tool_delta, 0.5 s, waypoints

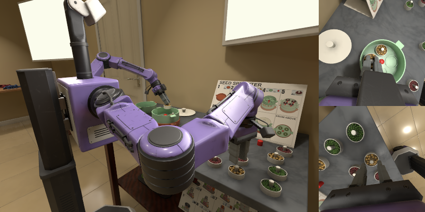R 254 323 456, 0 100 0, -90 0 -44, 32. L 42 262 994, 51 82 -27, -47 0 -88, 11. Base. Camera 396, -1 28 96, 100 4 0

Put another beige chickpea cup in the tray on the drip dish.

R500499536 L475499536500500500489 B500500500
